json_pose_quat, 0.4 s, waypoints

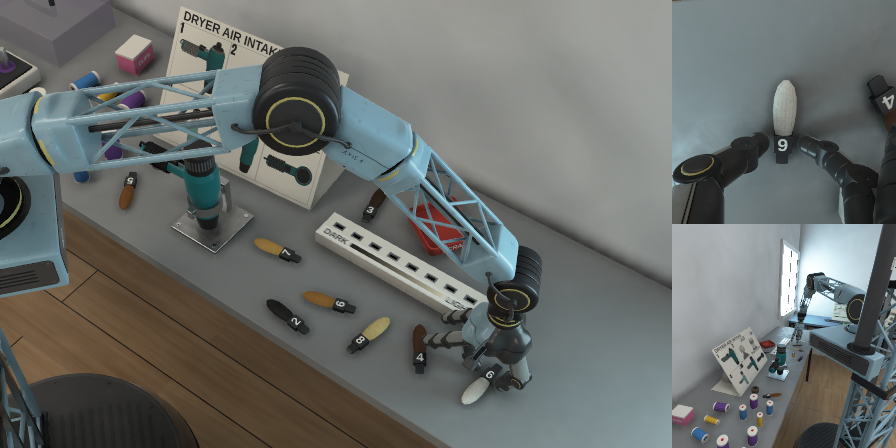R 844 -257 28, -1 1 -100, -53 85 1, 31, tips 0 -29 176, 30 120 161, 0 26 178, -30 123 158. Base. Camera 342 -1031 1456, 17 63 -76, 97 -25 1
{"arm": {"position": [0.844, -0.257, 0.028], "rotation": [0.002, 0.274, -0.962, -0.006], "gripper": 0.031, "thumb": [0.000, -0.029, 0.176], "index": [0.030, 0.120, 0.161], "middle": [0.000, 0.026, 0.178], "ring": [-0.030, 0.123, 0.158]}, "base": [0.000, 0.000, 0.000]}

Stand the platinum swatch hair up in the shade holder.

{"arm": {"position": [0.844, -0.257, 0.022], "gripper": 0.030, "thumb": [0.000, -0.027, 0.175], "index": [0.030, 0.125, 0.157], "ring": [-0.030, 0.125, 0.157]}}
